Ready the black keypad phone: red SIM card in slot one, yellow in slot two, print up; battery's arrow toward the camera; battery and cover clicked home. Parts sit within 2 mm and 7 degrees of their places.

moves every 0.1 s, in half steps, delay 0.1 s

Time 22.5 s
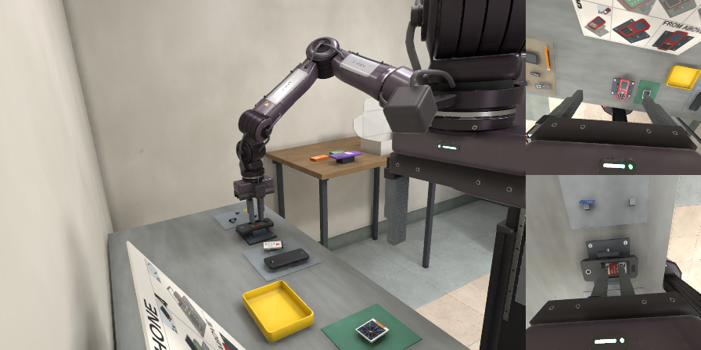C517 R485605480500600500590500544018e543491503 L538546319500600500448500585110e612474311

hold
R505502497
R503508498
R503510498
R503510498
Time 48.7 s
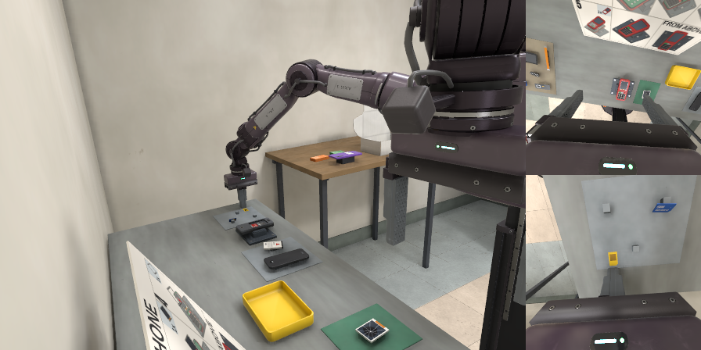C517 R471615534500600500410500457000e529504492 L537546319500600500448500585110e612474311

R502476499
R502480503
R500486504
R500490504
hold
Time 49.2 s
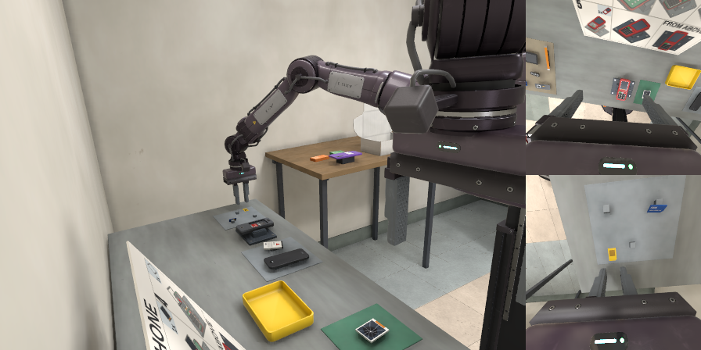C517 R470611534500600499410500457024e529501492 L538546319500600500448500585110e612474311

hold
hold
R508496490501498502476
R513498479
R517502467
R521506460
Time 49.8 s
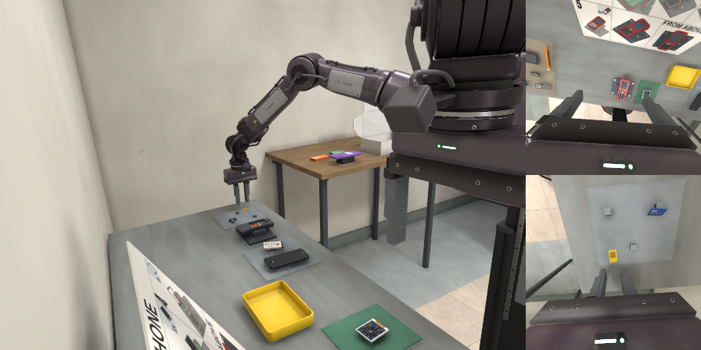C517 R471611533500600500410499456024e529499491 L538546319500600500448500585110e612474311

R517508467
R514510480
R508512490
R503512498
R503508501
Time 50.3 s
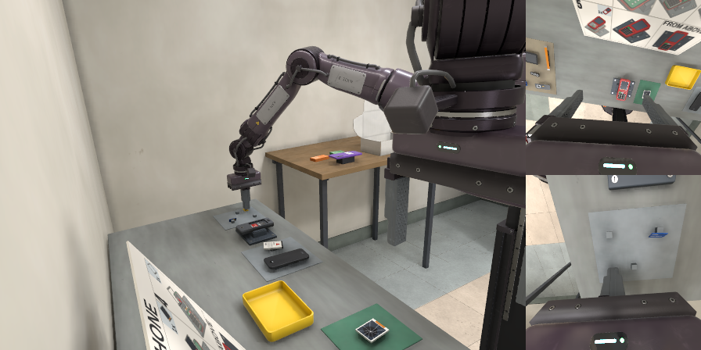C517 R475614526500600500410500456000e529496488 L538546319500600500448500585110e612474311

R502504499
hold
R503500498
hold
R503500501
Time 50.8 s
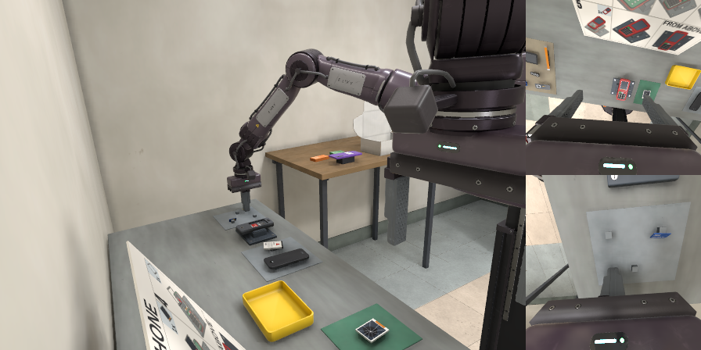C517 R475615526499600500410500456000e528497488 L538546319500600500448500585110e612474311

hold
R502500503
R499500510
R496500514
R496500514
R496500514
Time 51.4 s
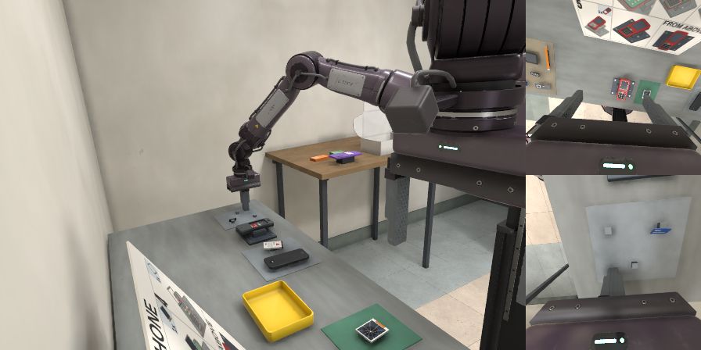C517 R474615528500600500410500456000e528499489 L538546319500600500448500585110e612474311

R499500510
R500500507
hold
R503498501
R503496501
